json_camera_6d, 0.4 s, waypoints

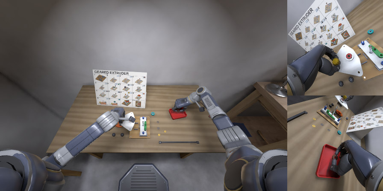R 270 125 795, 0 64 77, -100 -2 2, 8, tips 18 30 107, 18 63 108, 6 44 67, -10 41 60, -22 41 54. L -140 156 659, 0 64 77, 1 77 -64, 18, tips 15 -29 124, 23 -64 125, 6 -61 125, -10 -43 56, -22 -41 51. Base. Head 0 50. Camera 733, 0 -64 -77
{"right": {"position": [0.270, 0.125, 0.795], "rotation": [-0.032, 0.766, -0.642, -0.999, -0.022, 0.024], "gripper": 0.008, "thumb": [0.018, 0.030, 0.107], "index": [0.018, 0.063, 0.108], "middle": [0.006, 0.044, 0.067], "ring": [-0.010, 0.041, 0.060], "little": [-0.022, 0.041, 0.054]}, "left": {"position": [-0.140, 0.156, 0.659], "rotation": [1.000, -0.006, 0.007, 0.009, 0.768, -0.641], "gripper": 0.018, "thumb": [0.015, -0.029, 0.124], "index": [0.023, -0.064, 0.125], "middle": [0.006, -0.061, 0.125], "ring": [-0.010, -0.043, 0.056], "little": [-0.022, -0.041, 0.051]}, "base": [0.000, 0.000, 0.000], "head": [0.000, 0.873]}

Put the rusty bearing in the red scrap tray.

{"right": {"position": [0.270, 0.140, 0.815], "rotation": [-0.023, 0.766, -0.643, -1.000, -0.015, 0.018], "gripper": 0.004, "thumb": [0.018, 0.032, 0.105], "index": [0.018, 0.060, 0.107], "middle": [0.006, 0.044, 0.067], "ring": [-0.010, 0.042, 0.059], "little": [-0.021, 0.041, 0.055]}, "left": {"position": [-0.140, 0.155, 0.658], "rotation": [1.000, -0.006, 0.007, 0.009, 0.768, -0.641], "gripper": 0.003, "thumb": [0.018, -0.055, 0.114], "index": [0.021, -0.048, 0.119], "middle": [0.006, -0.050, 0.120], "ring": [-0.010, -0.042, 0.056], "little": [-0.021, -0.041, 0.052]}, "base": [0.000, 0.000, 0.000], "head": [0.000, 0.873]}
